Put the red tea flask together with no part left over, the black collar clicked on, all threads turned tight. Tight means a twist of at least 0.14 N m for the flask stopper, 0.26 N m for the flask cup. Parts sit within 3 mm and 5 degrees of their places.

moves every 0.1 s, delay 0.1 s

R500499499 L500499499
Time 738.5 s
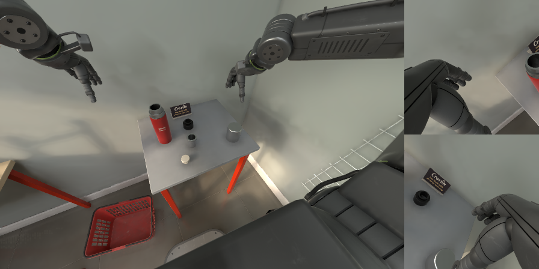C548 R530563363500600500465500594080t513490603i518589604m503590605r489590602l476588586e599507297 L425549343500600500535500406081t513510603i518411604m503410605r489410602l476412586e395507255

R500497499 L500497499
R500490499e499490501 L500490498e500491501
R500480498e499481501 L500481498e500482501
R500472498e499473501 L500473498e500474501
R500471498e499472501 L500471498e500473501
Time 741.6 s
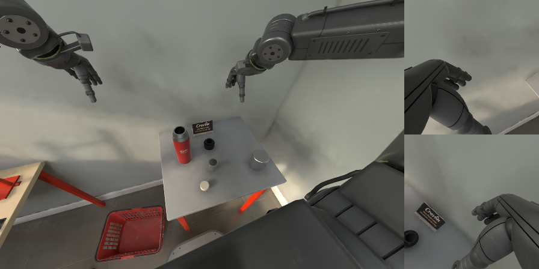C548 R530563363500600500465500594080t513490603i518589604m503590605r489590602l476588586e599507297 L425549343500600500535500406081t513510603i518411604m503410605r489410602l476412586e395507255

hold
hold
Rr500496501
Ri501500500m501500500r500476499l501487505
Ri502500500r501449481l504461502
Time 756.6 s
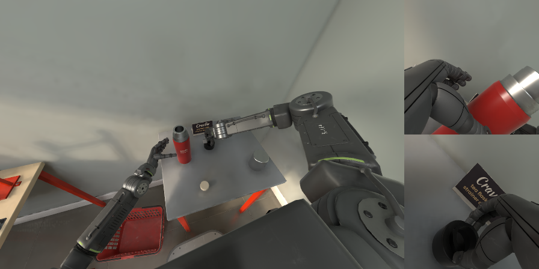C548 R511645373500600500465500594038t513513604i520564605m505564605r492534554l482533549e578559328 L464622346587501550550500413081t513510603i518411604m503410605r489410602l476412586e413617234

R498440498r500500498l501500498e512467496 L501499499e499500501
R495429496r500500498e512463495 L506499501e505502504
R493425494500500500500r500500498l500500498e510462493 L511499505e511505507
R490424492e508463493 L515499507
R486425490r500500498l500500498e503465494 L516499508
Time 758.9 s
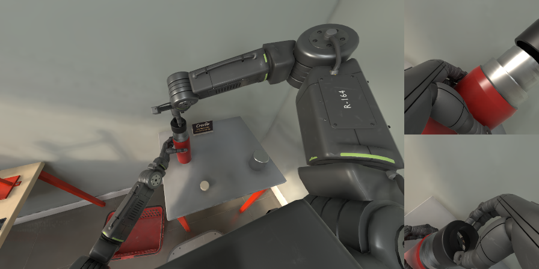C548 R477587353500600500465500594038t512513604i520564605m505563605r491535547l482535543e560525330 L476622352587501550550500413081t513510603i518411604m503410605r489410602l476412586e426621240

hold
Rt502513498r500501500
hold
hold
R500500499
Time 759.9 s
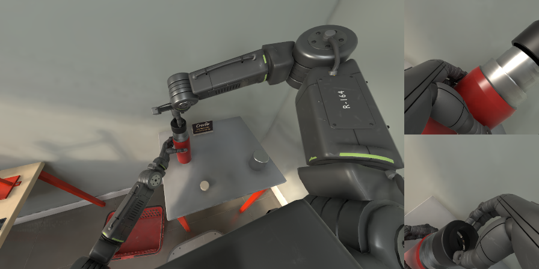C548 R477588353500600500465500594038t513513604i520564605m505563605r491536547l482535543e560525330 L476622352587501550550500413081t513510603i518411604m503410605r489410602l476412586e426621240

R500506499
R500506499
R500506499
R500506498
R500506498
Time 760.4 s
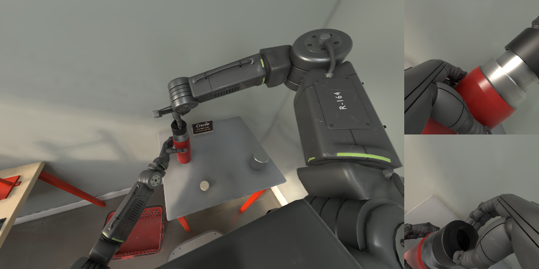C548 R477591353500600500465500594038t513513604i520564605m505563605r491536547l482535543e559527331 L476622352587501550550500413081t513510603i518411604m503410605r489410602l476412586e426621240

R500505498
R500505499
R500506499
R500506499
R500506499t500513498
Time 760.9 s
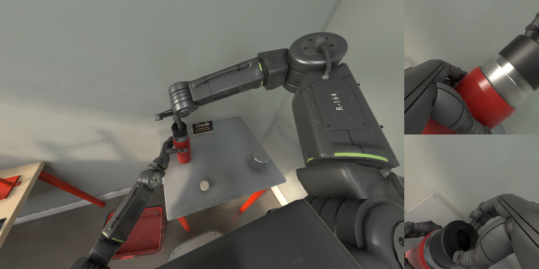C548 R477593353500600500465500594038t513513604i520564605m505563605r491536547l482535543e559528331 L476622352587501550550500413081t513510603i518411604m503410605r489410602l476412586e426621240

R500504499
hold
hold
hold
R501502499t501520496i499490498m500490497 Lt500495501i500505501m500506500r500506500l500504502
R501504499t502529492i499485497m499485495 Lt500489501i500511501m500511500r500511500l500508504
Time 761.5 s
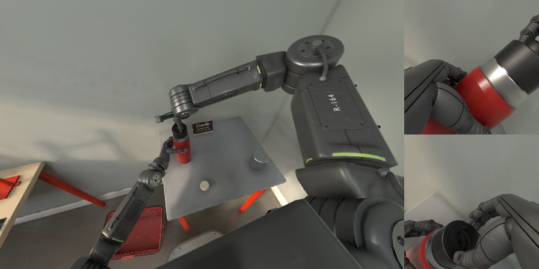C548 R477595353500600500465500594038t512513604i520564605m505563605r491536547l482535543e559529332 L476622352587501550550500413081t513510603i518411604m503411605r489410602l476412586e426621240

R500505499t502530491 Li500512501m500512500r500512500l500508504
R500507499t502531491i498485497m499485495 Lt500488500i500501500m500512500r500512500l500506503
R500509499t503531491 Lt500494501i500502501m500501500r500501500l500502501
R501510499t503530491 Lt500481502i500509502m500503500r500503500
R501511499 Lt501470500i499517502m500507500r500505501l501501501
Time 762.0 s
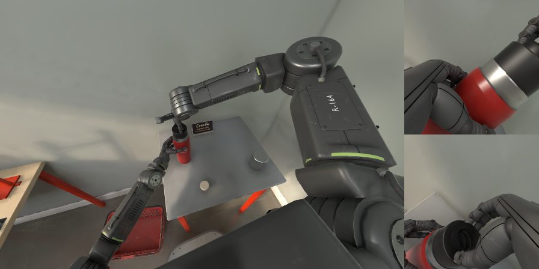C548 R477596353500600500465500594036t512513604i520562605m504562604r491536547l482535543e558530332 L476622353587500550550500413072t513502604i518417605m503418605r489418602l476420590e426621240

R501513500 Lt501469499i499517501m500509500l501502501
R501513500 Li500519501m500510500r501506501
R501512500 Lt502470498l500501500
R501507500 L501500500500500499500l500502501
R501502500e499496499 L501500500m501510500l500503501
R501498500e499495499
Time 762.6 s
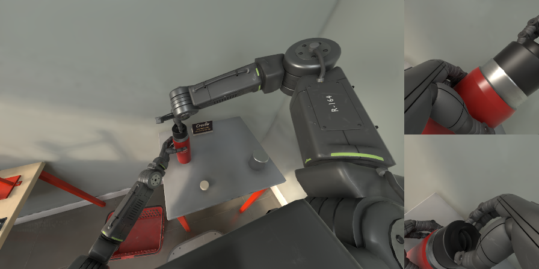C548 R477596354499600500465500594036t511513604i520562605m504562604r491536547l482535543e558530333 L476622353587500550550500413069t513500605i518419606m503418605r489418602l477421590e425621241

R501495499
R501495499 L501500499500500500500i499517501l499501500
hold
hold
Ri498484496m501485495
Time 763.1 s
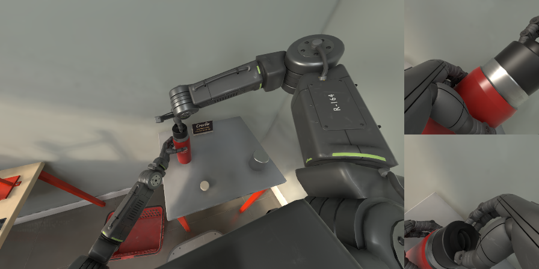C548 R477596353500600500465500594036t511514604i520562605m504562605r491536547l482535543e559529331 L476622352587500550550500413069t514500605i518419606m504419605r490419602l477421590e426621240

hold
Lt499469498l500501501
R500499498
hold
hold
R500499499
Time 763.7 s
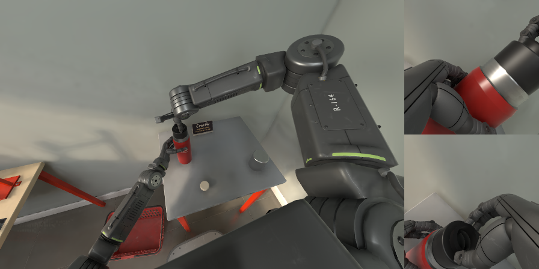C548 R477596353500600500465500594036t512514604i520562605m505562605r491536547l482535543e559529331 L476622352587500550550500413069t514501605i518419606m504419605r490419602l476421590e426621240

hold
hold
Lt498469498l501502501
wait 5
Lt497469498
Rt502519496i499491498m499490497
R500498499t500503500i500498500m500498500
R500497499t500499500i500501500m500501500
Rt500499500i500502500m501502500
R500493499500499500500t500499500i500502500m500502500
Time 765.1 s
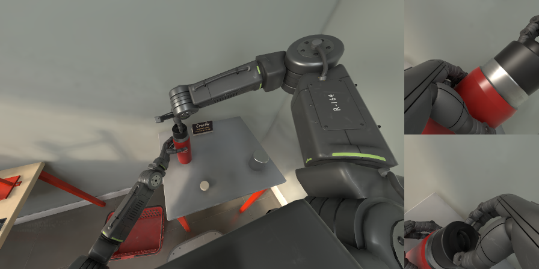C548 R477595353500600500465500594040t512511604i520564605m505564605r491536547l482535543e558529332 L476622352587500550550500413069t514501605i518419606m504419605r490419602l477421590e425621240

R500483499500496500500t500498500i500503500m500502500
R503471494500490500500t500494500i500507500m500507500r500500501l500499502
R511461482500480500500t501493500i500508500m500508500r500497503l500498503
R521467468500472500500t501495500m500507500r500498505l500498505e544488485
R530492455500467500500t501498500r500499503l500500503e551502485 Lt496469498
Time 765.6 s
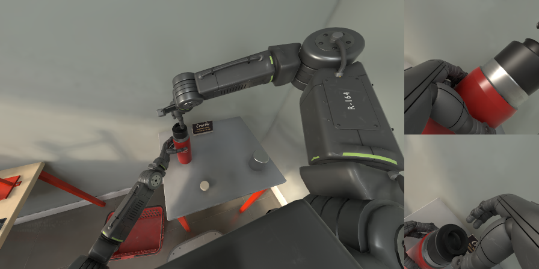C548 R479586350500600500452500587053t512505604i520572605m505571605r492534549l482534545e563526330 L476622352587500550550500413069t514501605i518419606m504419605r490419602l477421590e426621240

R535522448500466500500r500500502l501500502e551518487
R535545447500465500500r500500502l501500501e547531489
R532557450499465500500l500500501e541537490
R529565454499465499500t500501500r500500502l500500501e533538491
R526569457499465499500r500500502l500500501e525536493
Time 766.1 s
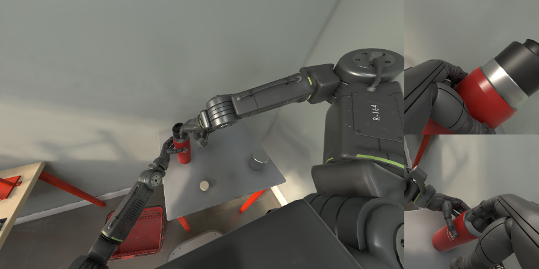C548 R492598330500600501415499553056t513504604i520573605m505573605r492534553l482533548e583533324 L476622352587500550550500413069t513501605i518419606m504419605r490419602l477421590e425621240

R524572461499465500500e518538494
R521574466499465500500l500500501e513544496
R518576472499465500500r500500501e504546498
R513575478500467500500e495544502
R508569485500473500500l501500501e488538505
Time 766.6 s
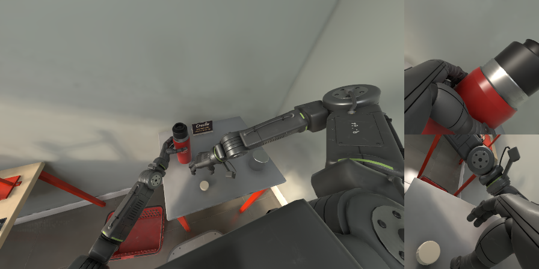C548 R502629316500600500400500504055t513505604i520573605m505573605r492534555l482533550e591550322 L476622352587500550550500413069t513501605i518419606m504419605r490419602l477421590e425621240

R504555491501480500500e486531505
R502533496
R501514498
R500503499500499500500
hold
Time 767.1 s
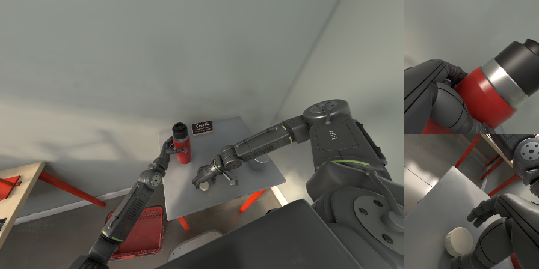C548 R504647313500600500402500482055t513505604i520573605m505573605r492534556l482533550e587562323 L476622352587500550550500413069t513501605i518419606m504419605r490419602l477421590e425621240

hold
hold
R499507499t500502500i500498500m500498500
R499513499t500504500
R499514499t500509500i499496500m500496500r500500498l500500498
R499510499t500502500i500499500m500499500r500500499l500499500 Lt498469498
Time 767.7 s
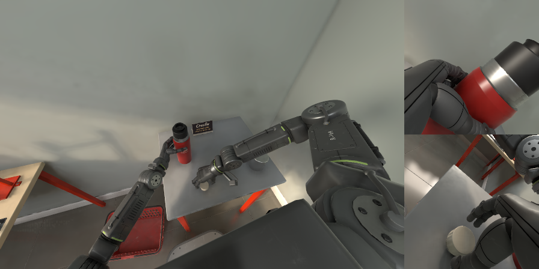C548 R503649313500600500402500482053t513506604i520572605m505572605r492534556l482533550e587563324 L476622352587500550550500413069t513501605i518419606m504419605r490419602l477421590e425621240

R499505499t500499500r500500501
Rr500500501l500500501
hold
hold
Rt500503500i500497500m500497500
Rt500509500i500492500m500492500
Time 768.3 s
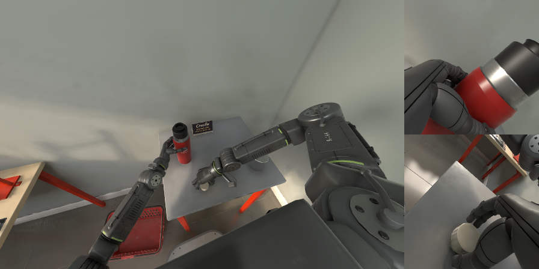C548 R503652313500600500402500482050t513508604i520571605m505571605r492534556l482533550e586565324 L476622352587500550550500413069t513501605i518419606m504419605r490419602l477421590e425621240

Rt500512500i500488500m500488500
Rt500512500i500488500m500488500
Rt500502500i500497500m500497500
R500498500t500505499i499500499m500500499r500500499l500500499
R500488500500498500500t501510498i499499499m500499498r500500497l500500498
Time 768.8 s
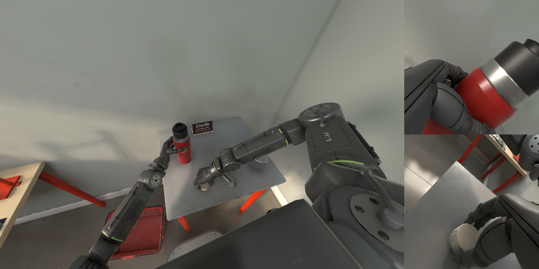C548 R503651313500600500402500482035t512514605i521562606m505562606r492534556l482533550e586565324 L476622352587500550550500413069t513501605i518419606m504419605r490419602l477421590e425621240

R499475500500496500500t501512498i499496499m500497498l501500498e505485500
R498454502500492500500t501510498m500495498l501500498e511478497
R496437504500488500500t501511498i499492499m500493499r500500498l501500498e512472496
R494426507500485500500r500500498
R491422511500484500500r500500498l500500498
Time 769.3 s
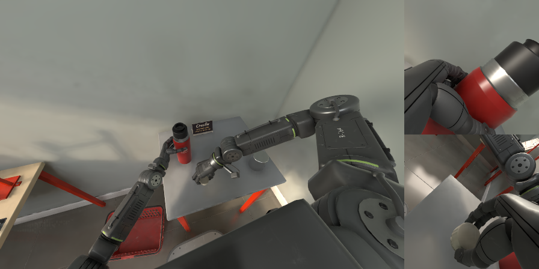C548 R503635315500600500404500473034t513516604i520563605m505563605r492534552l483533547e589558323 L476622352587500550550500413069t513501605i518419606m504419605r490419602l477421590e425621240

R487422516500483500500
R483423522499483500500t500512498r500500498l500500498
R479426528499483500500e479474511
R475430534499484500500e472475514
R471436541500484500500r500501498l500501498e460479518
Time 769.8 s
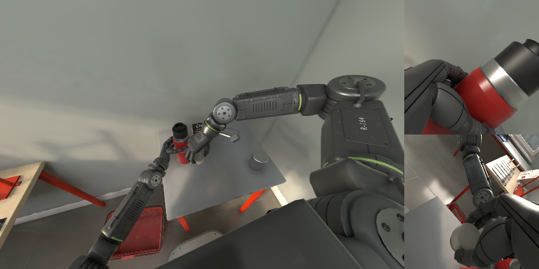C548 R497604324500600500413500450034t513516604i520562605m505562605r492533550l482533545e588545324 L476622352587500550550500413069t513501605i518419606m504419605r490419602l477421590e425621240

R467443547500484500500e452481519
R463454553500483500500e440484520
R461466555500484500500e434490518 Lt499469498
R466489548500487500500e439500514
R474510536501490500500i499494499r499501499l500501500
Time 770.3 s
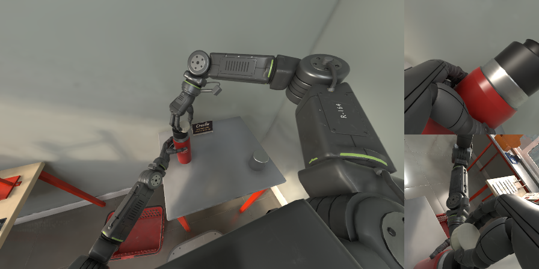C548 R483583345500600499427499431034t512516604i520562605m505562605r492534548l482534543e567537332 L476622352587500550550500413069t513501605i518419606m504419605r490419602l477421590e425621240

R485516521
R493511510
hold
hold
R500500499500500500500
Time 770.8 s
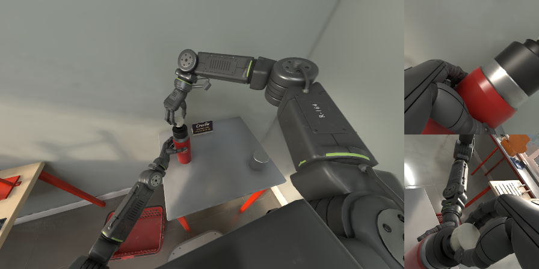C548 R478587353500600500432500426034t512516604i520562605m505562605r491535547l482535543e555540334 L476622352587500550550500413069t513501605i518419606m504419605r490419602l477421590e426621240

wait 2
R500501499501500500500
R500502498502500501500
R500503498
R500504498
R500506499501500500500
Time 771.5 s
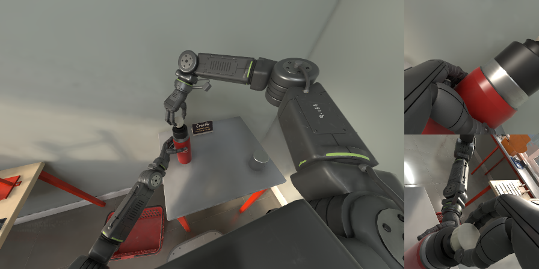C548 R478588352499600501432500426034t512516604i520562605m505562605r491535547l482535543e555540334 L476622352587500550550500413069t513501605i518419606m504419605r490419602l477421590e426621240

R499506500
R499506499
R500506499
R500505499
R500503499
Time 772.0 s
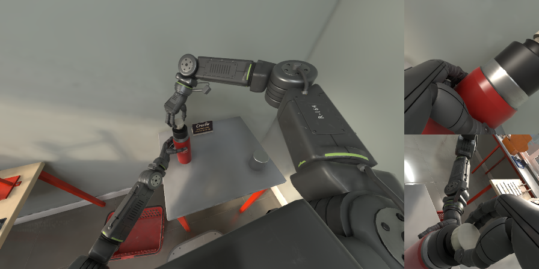C548 R478591353499600502432501426034t512516604i520562605m505562605r491535547l482535543e555542334 L476622352587500550550500413069t513501605i518419606m504419605r490419602l477421590e426621240

R500501499
hold
hold
R500501499500523500500t502518496i499491498m500491497r500501500e516494498
R499501499500545500500t502520495i499490498
R500501499500562500500e538476490
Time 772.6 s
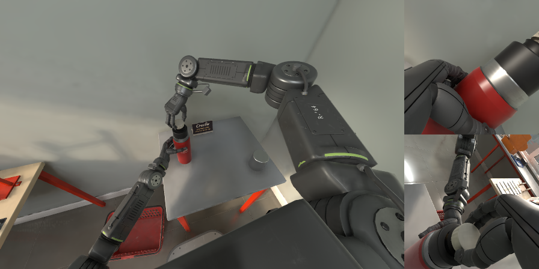C548 R478591353500600502429501430033t512516604i520562605m505562605r491535547l482535543e557542334 L476622352587500550550500413069t513501605i518419606m504419605r490419602l477421590e426621240

R500501498500566501500
R499501498500564501500
R498501498500560502500e499444483
R498501499500556501500e486446484
R499501498500554501500e485467491
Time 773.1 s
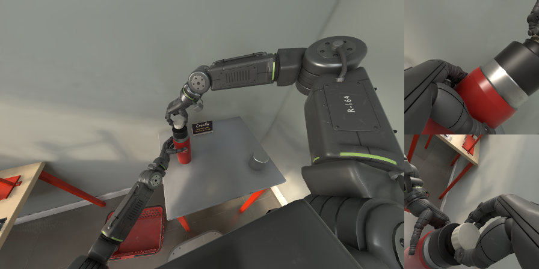C548 R477592353502600502401502513033t512516604i520562605m505562605r491536547l482535543e567527329 L476622352587500550550500413069t513501605i518419606m504419605r490419602l477421590e425621241

R499501499500554501500e487494500
R499501500501558501500
R498501501501563501500
R498501501502567500500e453493503
R498501500501569500500e442487498
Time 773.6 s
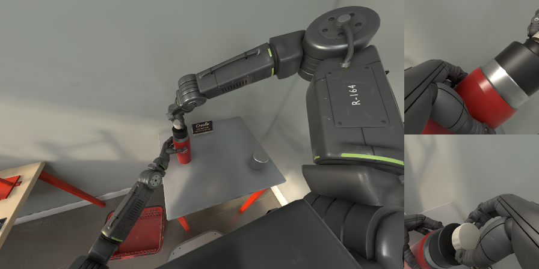C548 R477591353502600499443502582033t512516604i520562605m505562605r491536547l482535543e560519328 L476622352587500550550500413069t513501605i518419606m504419605r490419602l477421590e425621240

R498501500501569499500e431477488
R499501500501569499500e427477481
R500501500501569499500e427480475
R500501500502567499500t505520495e434490476
R500500500502549499500e453497482
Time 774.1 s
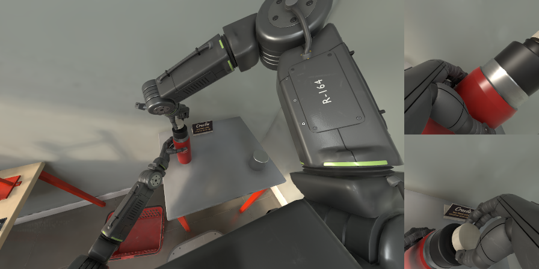C548 R477592353501600497538502592033t511516604i520561605m505562605r491536547l482535543e534511323 L476622352587500550550500413069t513501605i518419606m504419605r490419602l477421590e425621241

R499500500501528500500
hold
hold
hold
hold
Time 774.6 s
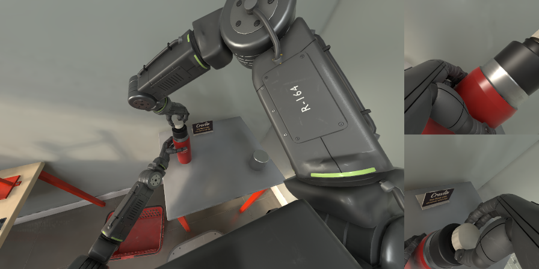C548 R477591353500600498574501567033t512516604i520562605m505562605r491536547l482535543e522510319 L476622352587500550550500413069t513501605i518419606m504419605r490419602l477421590e425621240

R500499499
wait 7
R501500499t503515497i499493499m500493499
R501501499t501505500i500498500m500498500
Rt500499500i500501500m500501500
R501501500500496500500t500499500i500501500
R501500499501476500500t500499500i500502500m500502500e511491499
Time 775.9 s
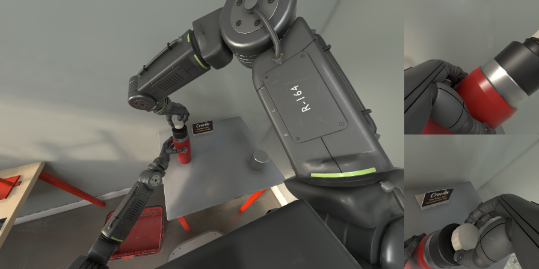C548 R477591353500600498574501567036t512515605i521563605m505563605r491536547l482535543e522510319 L476622352587500550550500413069t513501605i518419606m504419605r490419602l477421590e426621240

R501499499502454500500t500498500i500503500m500502500 Li499516501l500501500
R501498497501437501500t500494500i500506500m500506500r500499501l500500501e554497514
R501498497501430501500t500494500r500499504l500500502e570510522
R501499498500427501500r500499503l500498504e582531528
R501499499500427501500t500499500m500501500r500499505l500499502
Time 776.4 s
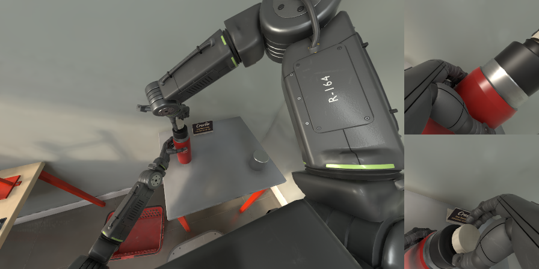C548 R477592353501600499509501600047t512509605i520568605m505569605r491535549l481535544e537508322 L477622352587500550550500413069t513501605i518419606m504419605r490419602l477421590e426621240

R501499499500427501500r500499504l501498504
R501499499501428501500r500499504e560533508
R501498500501432501500r500500502l501499503
R501499501501437502500r500500502e534537507
R500499502500439502500e524552511
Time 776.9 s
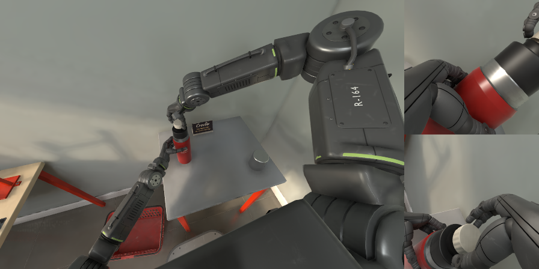C548 R477591352502600499418502558048t512509605i520569605m505570605r491534555l482533549e564520327 L476621352587500550550500413069t513501605i518419606m504419605r490419602l477421590e425621240

R500499501500438502500
R501500501499435501500
R501500500499431501500
R499499498499432502500e462530512
R499499498499440502500
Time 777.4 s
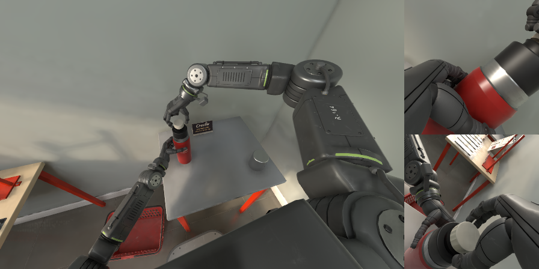C548 R477592353502600501405502468048t512509605i520569605m505570605r491534556l482532550e566540332 L476622352587500550550500413069t513501605i518419606m504419605r490419602l477421590e425621240

R499499498499449502500e457503506
R499500497499456500500e453481502
R500499498500469500500e463472499
R500498500501483500500
L500499499
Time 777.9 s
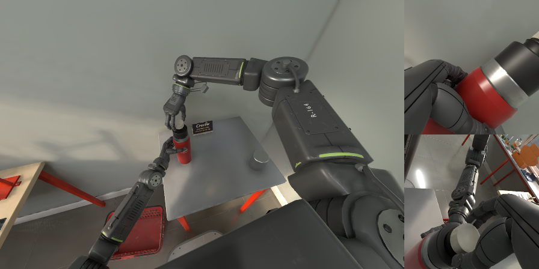C548 R477592352500600499445499416048t512509605i520569605m505570605r491534556l482532550e550540334 L476622352587500550550500413069t513501605i518419606m504419605r490419602l477421590e426621240

R501499500
hold
hold
Rt500504500i499495500m500496500
R500499499500504500500t500510500i499490500m500490500
R501500499500524500500t500512500i500488500m500488500e519494499
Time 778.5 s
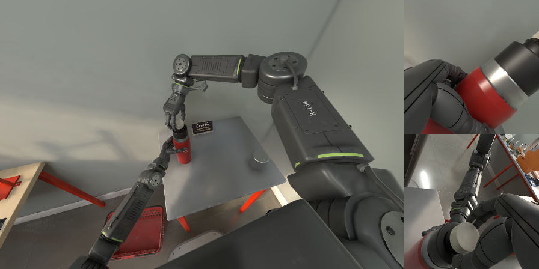C548 R477591353500600500448500415047t512509605i520568605m505569605r491534556l482532550e548537334 L476622352587500550550500413069t513501605i518419606m504419605r490419602l477421590e426621240

R501500499500547500500t500511500i500490500m500489500
R502500499500564500500t501503499i500498499m500500499
R502500499500570500500t503511497i498495498m500498498r500500498l500501499
R500500499500572501500t503518495i498492497m500495497l501500498
R498500497500570502500t503519496i498490498m500493498r500500497
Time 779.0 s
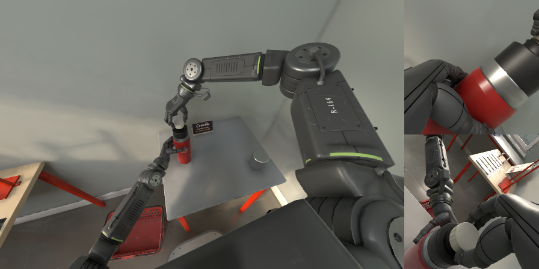C548 R477591353502600501407502463034t511515604i521563605m505562605r491534555l482533550e562531332 L476621352587500550550500413069t513501605i518419606m504419605r490419602l477421590e425621240

R498499497500560503500t503519496i499488498m500491498l501500498e473422468
R500498497500547502500r500500498l500500498e465434470
R501499499500538501500r500500498l500500498e470457478
R501499499500534500500i498489498m500493498r500500498l500500498e481479488
R501500498500541500500e494501501 L501500500t500470498i500515501l499500501
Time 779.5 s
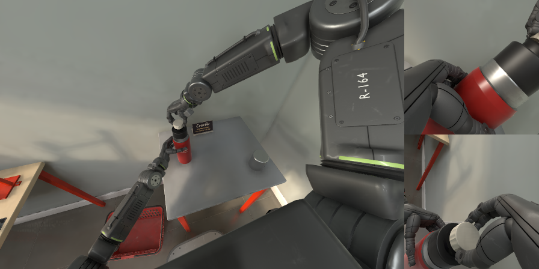C548 R477592353501600499410501544033t511516604i521562605m505561605r492534552l482533546e556506321 L476621352587500550550500413069t513501605i518419606m504419605r490419602l477421590e426621240

R500500499501554500500r500500498l500501498e500522515
R499499500502565501500e493535523
R499499502502571501500 Ll501502501
R499499501502573500500t505519496r500501498l500501499e451510506
R499499498501573499500e433494491
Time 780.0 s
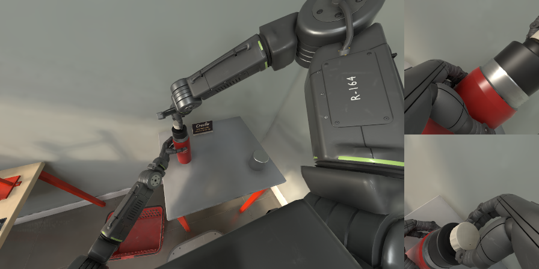C548 R477592353500600499467501594033t511516604i520562605m505561605r492534549l482534544e552512325 L476622352587500550550500413069t513501605i518419606m504419605r490419602l476421590e425621240

R499499497501573499500e429492485
R499500497501573499500e427491477
R499499498501559499500e442496480
R499499498501536499500
hold
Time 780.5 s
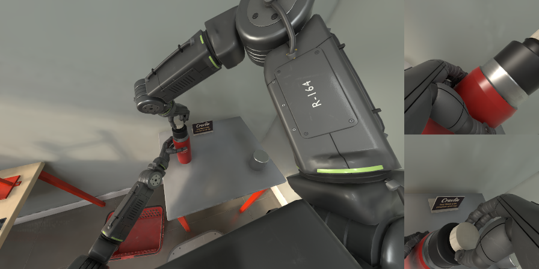C548 R478592353500600500564501577033t512516604i520562605m505561605r492534548l482535543e526509319 L476622352587500550550500413069t514501605i518419605m504419605r490419602l476421590e426621240

hold
hold
hold
Rt504514497i499492498m500495498r500501499
Rt501504500i500498500m500498500r500501500
Rt500499500i500501500m500501500r500499500
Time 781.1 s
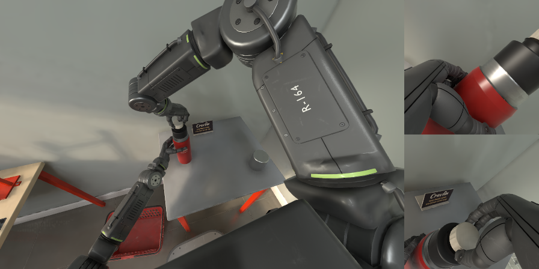C548 R477592353500600500574500567033t512516604i520562605m505561605r492535548l482535543e522509318 L476622352587500550550500413069t514501605i518419605m504419605r490419602l476421590e426621240

R501499500500496500500t500499500i500501500m500501500r500499500
R501499500500476500500t500498500i500502500m500502500
R501500500500453500500t500498500i500502500m500502500
R501500499500437500500t501494500i500506500m500507500r500500501l500500501e554500516
R501499498500430500500e568511522
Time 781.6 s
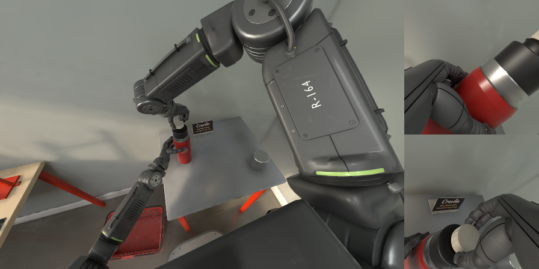C548 R478592353501600500548500588039t512512605i520565606m505564605r492534548l482535543e527507318 L477622352587500550550500413069t513501605i518419606m504419605r490419602l476421590e426621240

R500499498500428501500t501497500r500500504l500499504e580530528
R500499499500427501500l500499503
R501499499500427501500t500501500
R502499499501428501500r500500502l500500501e560532507
R501499499501432501500l500500501
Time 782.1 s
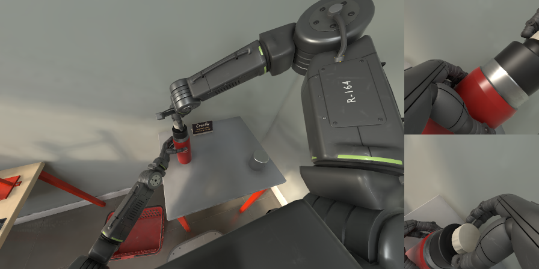C548 R477592353501600499448502585048t512509605i520569606m505570605r492534552l482534547e555515326 L476622352587500550550500413069t513501605i518419606m504419605r490419602l477421590e425621240

R500499500501437502500r500500502e534537507
R499498501500439502500r500500503l501499503e523552511
R499499501500438502500
R501499500499435501500
R501499499499431501500
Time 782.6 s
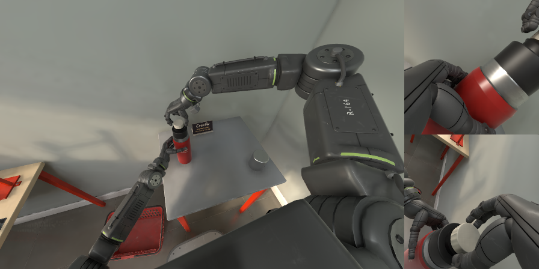C548 R477592353502600501400502508048t512509605i520569606m505570605r492534555l482533550e569532330 L476622352587500550550500413069t513501605i518419606m504419605r490419602l477421590e425621240

R499499498498432502500e462531512
R498499498498440502500
R498499497499450502500e458504506
R499500497500456501500e456483502
R500499498500468500500e464473498
